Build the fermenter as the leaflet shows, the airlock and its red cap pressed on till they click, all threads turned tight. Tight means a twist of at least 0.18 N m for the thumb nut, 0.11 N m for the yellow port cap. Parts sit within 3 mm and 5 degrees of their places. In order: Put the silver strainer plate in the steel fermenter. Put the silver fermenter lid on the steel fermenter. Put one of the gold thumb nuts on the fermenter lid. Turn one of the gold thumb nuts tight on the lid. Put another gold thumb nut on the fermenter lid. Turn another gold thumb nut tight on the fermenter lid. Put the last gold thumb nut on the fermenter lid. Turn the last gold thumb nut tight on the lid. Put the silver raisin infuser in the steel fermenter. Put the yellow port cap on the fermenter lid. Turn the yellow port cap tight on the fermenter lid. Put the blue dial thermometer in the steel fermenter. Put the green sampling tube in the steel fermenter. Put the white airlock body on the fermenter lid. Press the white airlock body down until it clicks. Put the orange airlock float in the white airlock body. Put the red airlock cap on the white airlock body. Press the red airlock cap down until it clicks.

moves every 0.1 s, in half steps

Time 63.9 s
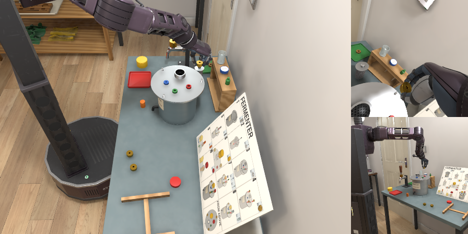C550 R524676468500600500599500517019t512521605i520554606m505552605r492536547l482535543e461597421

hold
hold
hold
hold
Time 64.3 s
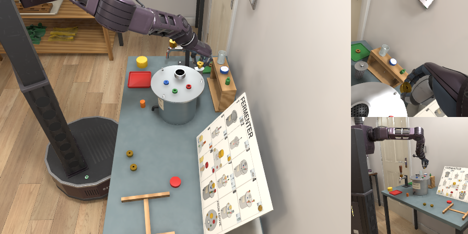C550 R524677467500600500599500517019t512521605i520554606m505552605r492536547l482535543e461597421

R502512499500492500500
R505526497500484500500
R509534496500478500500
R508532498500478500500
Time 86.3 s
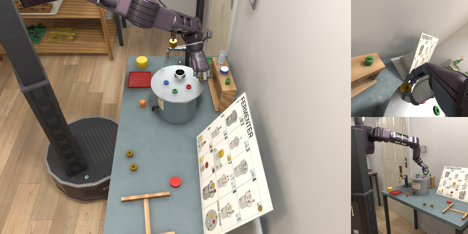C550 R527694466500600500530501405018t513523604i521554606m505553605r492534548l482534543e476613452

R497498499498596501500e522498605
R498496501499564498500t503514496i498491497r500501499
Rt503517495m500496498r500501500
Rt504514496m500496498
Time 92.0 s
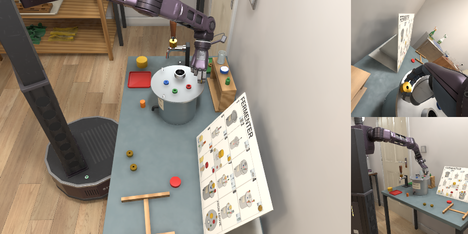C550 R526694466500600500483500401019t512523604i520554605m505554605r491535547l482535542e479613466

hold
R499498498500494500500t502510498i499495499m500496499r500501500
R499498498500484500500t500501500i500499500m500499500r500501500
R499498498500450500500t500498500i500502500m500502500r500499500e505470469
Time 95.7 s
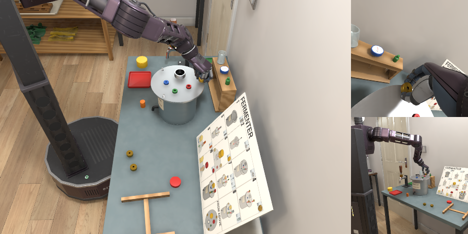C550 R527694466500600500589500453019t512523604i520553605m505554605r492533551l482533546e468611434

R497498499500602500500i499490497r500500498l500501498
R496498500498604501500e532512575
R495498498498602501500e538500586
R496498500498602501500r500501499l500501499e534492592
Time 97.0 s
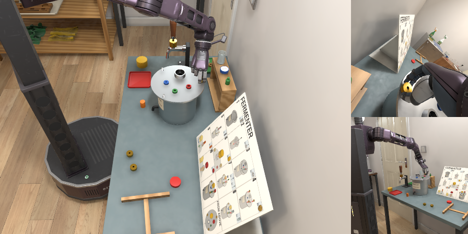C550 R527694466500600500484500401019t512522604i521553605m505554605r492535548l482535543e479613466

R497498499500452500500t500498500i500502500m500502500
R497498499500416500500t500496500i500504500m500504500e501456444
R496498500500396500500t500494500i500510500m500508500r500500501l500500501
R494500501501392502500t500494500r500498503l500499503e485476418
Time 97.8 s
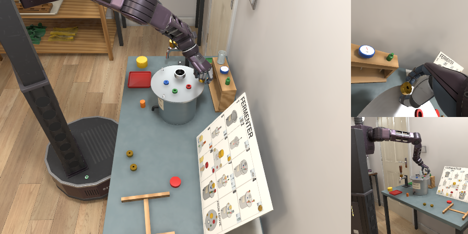C550 R527694466499600500587500451035t513515604i520562606m505563606r492534552l482533548e473605440

R498498501502390499500
R497498499502394499500e464504444
R499498498500408500500r500500502
R500498500500426500500
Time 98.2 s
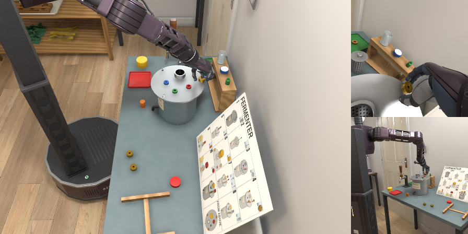C550 R526694466499600499598501520034t513516605i520562606m505563606r492534554l482533550e466604429

R499500503502436499500
R502498504502452499500
R503496501501474497500
hold
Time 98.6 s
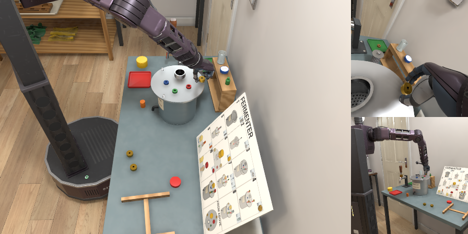C550 R527694466500600500586500551034t513516605i520562606m505563606r492534555l482533550e469600432

hold
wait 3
R498500501
hold
hold
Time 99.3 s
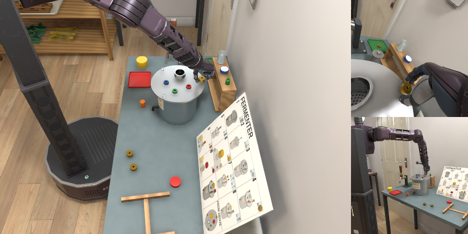C550 R527694466500600500586500552034t513516605i520562606m505563606r492534555l482533550e469600432

hold
R496498502500502500500t500505500i500494500m500494500
hold
R498498501500502500500t500506500i500493500
R499498503500502500500t500505500i500493500m500494500
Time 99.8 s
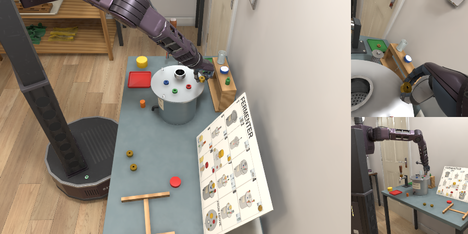C550 R527694466500600500586500551023t513521605i520556606m505557606r492534555l482533550e469601432

R499500503500504500500t500505500i500493500m500494500
R498500501500506500500t500500499i500499499
R498500501500508500500t501506499i500496499m500498499
R496500502500510500500t501513496i499493497m500495497r500500499l500500499e489516487
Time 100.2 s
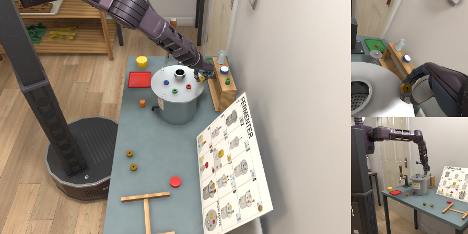C550 R527694466500600500588500547021t512520605i520554606m505555606r492534555l482533550e468601431

R496500502500516500500t502520494i498490497m499492496r500500497l500500498e485524483
R496500500498530501500t503521494
R497500499498556501500i498491497m499491496l501500498
R499498498499584498500t503519494i499490497r500500498l501500498
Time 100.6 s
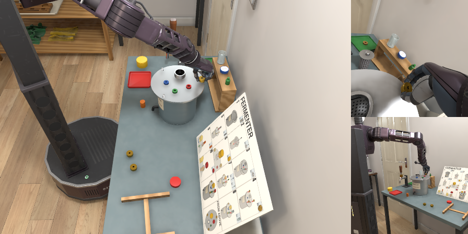C550 R527694466499600500598501521019t513523604i520554606m505555605r492534552l483533547e465606428

R500498500499600498500r500500498
R498498501499604498500r500500498l500500498e524516540
R498498501500604500500
R498498501499602498500r499500498l500500498
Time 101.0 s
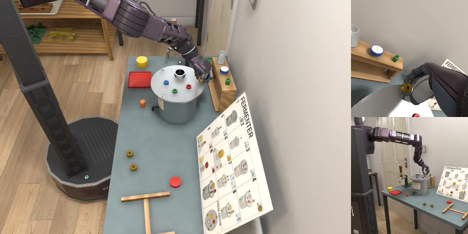C550 R527694466500600500588500453018t513523604i521553606m505554605r492533550l483533545e468610434

R497498499500602500500
R497498499498602501500e532512575
R497500499498602501500t502516495i498491497m500492497r500501499l500501499e536498587
R497498499498602501500t502513497i498493498m501494498r500501499e536494596
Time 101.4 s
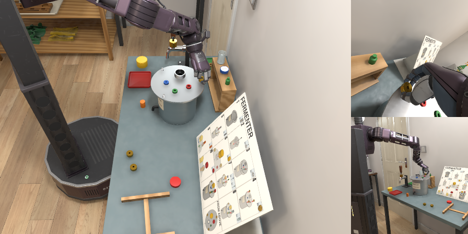C550 R527695466500600500538500407018t513522604i521553605m505554605r492534549l482533544e475613448

R497498499498602501500e526500599
R496498500498596501500t502514496r500501499l500501499e518506600
R496496502499562498500t502517496i498492498
R499496503499528498500t502518494i498491497m499493497r500501499
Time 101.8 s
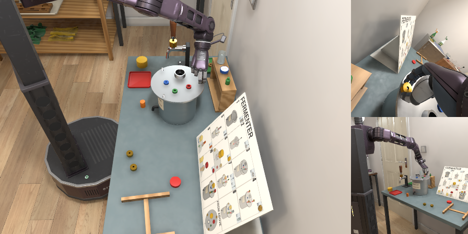C550 R527694466500600500487500401019t512522605i521553606m506555605r492535548l482534543e479613466

Rt503519495i498490497m499491497r500501499l500501500
Rt503518494
Rt504519494m500490496r500501500
hold
hold
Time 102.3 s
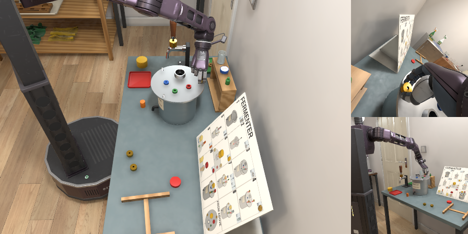C550 R527694466500600500484500401019t512523605i521553606m505555605r492536547l482535543e478614467

R498496501
hold
hold
R498496501500496500500t502510497i499495498m500495498
R498496501500486500500t501500500i500499500m500499500
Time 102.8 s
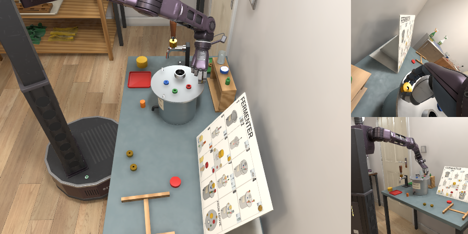C550 R527694466500600500486500401019t512522605i521553606m506555606r492536547l482535543e479613466

R498496501500452500500t500498500i500502500m500502500
R498496501502418499500t500496500i500504500m500504500e502454439
R496498500502396499500t500492500i500511500m500508500r500500501l500500501
R495500498501392502500i500509500m500507500r500499504l500498504e484472417
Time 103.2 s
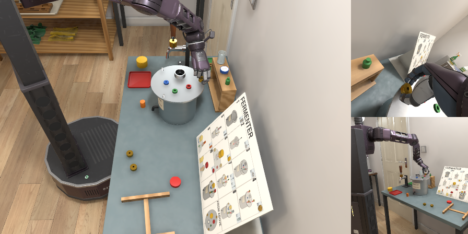C550 R527694466500600500540500408031t513517605i521560606m506561606r492536548l482535543e479606457

R496500500501392502500t500497500i499506500m500504500r500499503l500499503e471490408
R496500502500392500500i499501500r500498505l501498505e464500408
R496498502502392499500t500502500r500500503
R499498503502390499500r500501503e460500422
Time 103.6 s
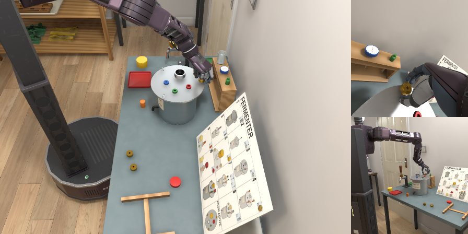C550 R527694466499600500591501460035t513515605i520563606m506563606r492534553l482533549e473605440

R498498501502392499500r500500502
R497500499499394498500l500500501e468502449
R497498499500408500500e476500465
R500500500500426500500r500499501
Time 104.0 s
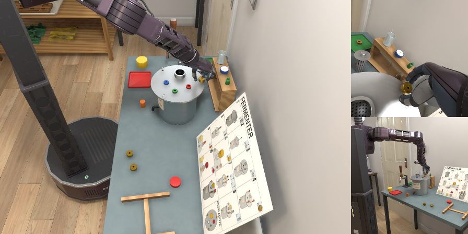C550 R527694466499600499597501526034t513516605i520563606m506563606r492534554l482533550e466604429

R499500503502438499500
R501498502502450499500
R503496501502472499500
hold
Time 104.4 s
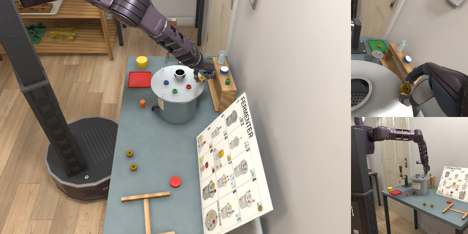C550 R527694466500600500586500551034t513516605i520563606m506563606r492534555l482533550e469600432

hold
hold
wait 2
R496500502
hold
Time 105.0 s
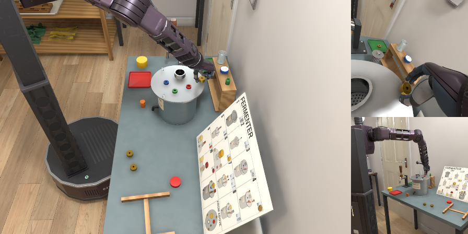C550 R527694466500600500586500551034t513516605i520563606m506563606r492533555l482533550e469600432

R496500502
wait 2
Rt500505500i500493500m500494500
R496500502499502498500
Rt500506500i500493500m500494500
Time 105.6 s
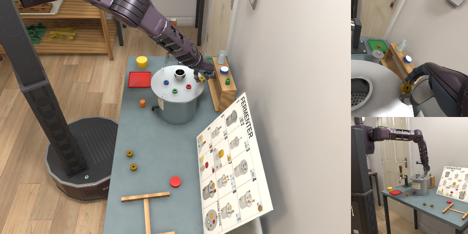C550 R527694466500600500586500551027t513519605i520558606m506559606r492533555l482533550e469601432

R498498501500504500500t500505500i500493500m500494500
R498498501500504500500t500505500i500493500m500494500
R498498501500504500500t500500499i500498499m500493499
R496500502500506500500t500508498i499495498m500497498
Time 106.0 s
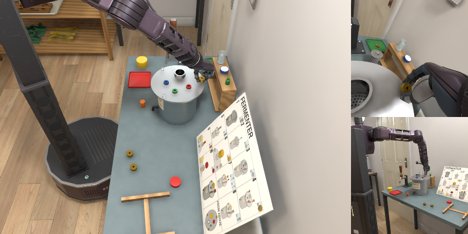C550 R527694466500600500587500549021t513521605i520554607m506555606r492533555l482533550e468602431

R496500502500510500500t501515496i499492497m499495497r500500498l500500498
R496500500500518500500t502519495i499491497m499494497
R496498500498530501500t502515496i499493498m499495498r500500497l501500498
R496498502498556501500i498492498l501501498
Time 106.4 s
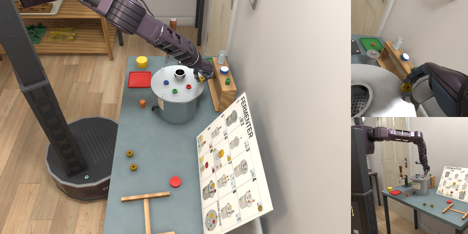C550 R527694466499600500592501538019t512523604i521554606m505554605r492533553l482533548e466604429

R498498501499584498500m500494498r500500498
R500498500499600498500t504514496i498490497r500500498l500500498
R500498500499602498500t504515496i498489497m500493497r500500498l500500498
R498498501500602500500t504517495i498489496m500492497r500500498
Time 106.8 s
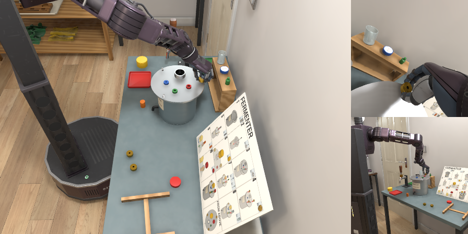C550 R527694466500600500598500478019t512522604i520554606m505554605r492533551l482533546e467610432

R498498501500602500500t504518494i498489496r500500498l500500498
R498498501498602501500m500493497r499501498
R496498502498602501500l500501498e536512578
R496498502498604501500e536498587
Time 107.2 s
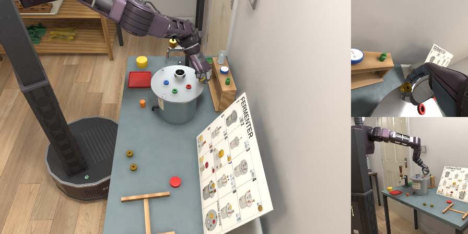C550 R527695466499600500561501421018t513523604i520554606m505553605r492534548l482534544e472614443

R498498501498604501500e537492598
R497498499498602501500r500501499e529496601
R497496499497596499500t502515496i499490497m500495498e521500603
R498496501499564498500t502517495i498489497m500494498r500501499
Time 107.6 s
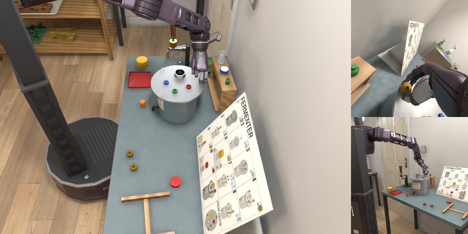C550 R527695466499600500504500400019t513522604i520554605m505553605r491535548l482535543e478613463

Rt502519495r500501499
R498496501m500493497
Rt504513497i499491497m500495498l500501500
hold
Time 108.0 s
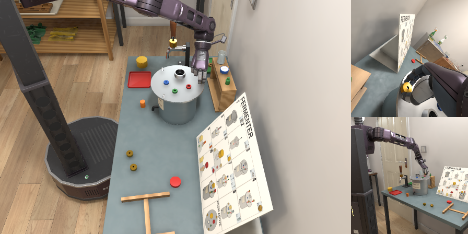C550 R527694466499600500484500401019t512522605i520554606m505554605r492536547l482535543e478614466

hold
R498498501500496500500t503510497i499493498m500496498
R498498501500486500500t501503499i499498499m500499499
R500498500500452500500t500499500i500501500m500501500e502468468
R500498500500418500500t500497500i500503500m500503500
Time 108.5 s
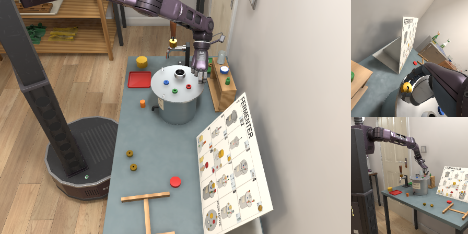C550 R527695466499600500497500400021t512521604i520555606m505555605r492536547l482536543e479611464

R498498501500396500500t500495500i500505500m500505500
R496500502500392500500t500493500i499508500m500508500r500499504l500499501e482474413
R496498502502392499500t500495500m500506500r500499503l501498503e474492406
R496498502503392501500t501499500r500498506l501498505e464498404
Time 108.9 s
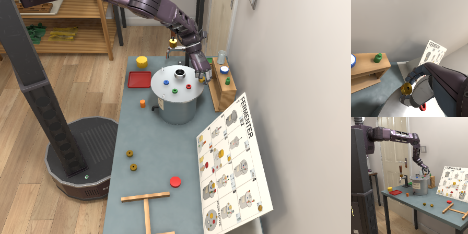C550 R527695466500600499564500423035t512515605i520562606m505562605r492535549l482535544e476605448

R496498502502390499500i500501500r500499504l500499503
R496498502500392500500r500500503e461496424
R496500502500392500500r500500502l500500501
R497498499500394500500r500500502e467502447
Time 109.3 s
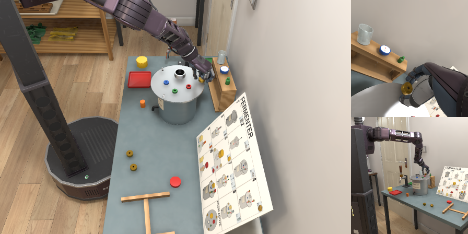C550 R527695466499600499597501478035t513516604i520563606m505563605r492534553l482533547e469605434

R499498498502408499500l500500501
R499498498502424499500l500500501e490496485
R499500503502434499500r500500501l500500501
R501498502502452499500l500500501
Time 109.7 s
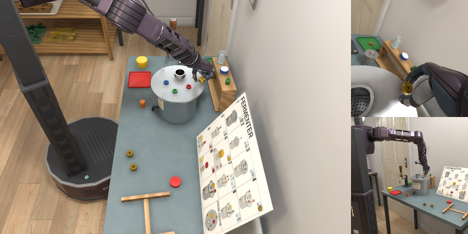C550 R526695466499600500591501542034t513516604i520563606m505563605r492534555l482533548e467603430

R503496501499476498500l500500501
hold
R496500500500500500500l501499501
hold
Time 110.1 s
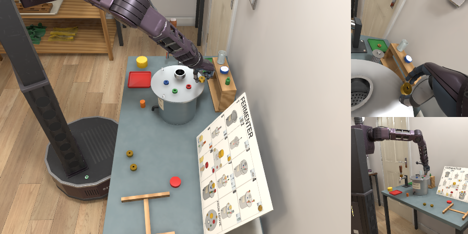C550 R527694466500600499586500552034t513516604i520563606m505563605r492534556l482533549e469601432

hold
Rt500505500i500494500m500495500
R499498503500502500500
Rt500505500i500494500m500495500
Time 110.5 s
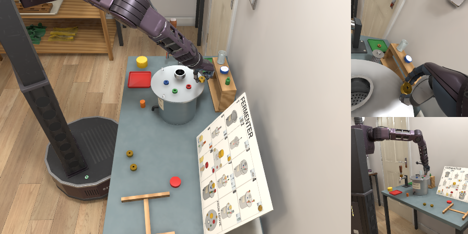C550 R527694466500600500586500551028t513519604i520559606m505560605r492534556l482532550e469601432

R498498501500504500500t500504500i500493500m500495500
R498498501500504500500t500499500i500494500m500495500
R498500501500504500500i500493500m500495500e494512492
R498500501500506500500i500498499m500495500e489514487
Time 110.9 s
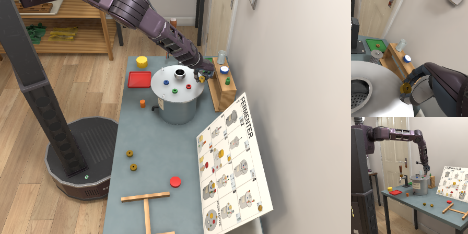C550 R527694466500600500587500549023t513518605i520553606m505554605r492534556l482532550e468602431

R496500502500510500500m500497500e489516487
R496500500500518500500t500509498i499494498m500498498r500500499e490516489
R496500500500530500500t501516497i499491498m500495497r500500497l500500498
R496500500498558501500t502520495i498489497m500492496
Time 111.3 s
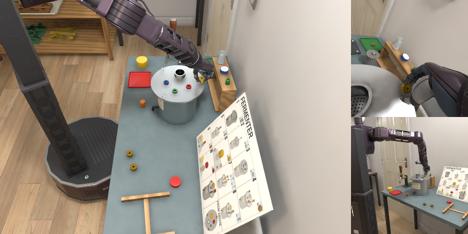C550 R527694466500600500592500538020t512521604i520552606m505554605r492534555l482532550e466605429

R497498499497584499500t502518495m499491496l501500498
R497498499499600498500t503517495i498488496m499490496r500500498l501500498
R497498499499604498500i498488496r500500498e520522537
R497498499500606500500r500500498l500500498
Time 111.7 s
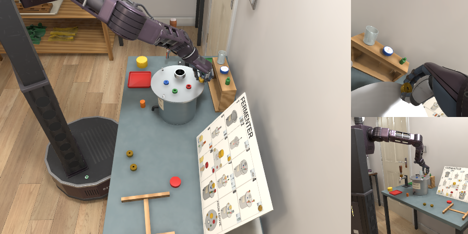C550 R527694466500600500597500477018t512522604i521551606m505554605r492534552l483532547e467610431

R497498499500604500500r500500498l500500498
R497498499499604498500
R496498500498604501500m500491497r500500498l500501498e533510577
R494500501498604501500e541494593
